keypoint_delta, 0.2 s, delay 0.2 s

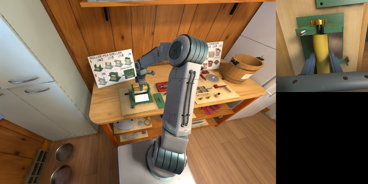R 23 587 573, 0 100 1, 20 1 -98, 31. Base. Camera 721, 0 74 67, 100 0 0

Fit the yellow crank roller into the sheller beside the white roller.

R500500500497500515503500486 B500500500
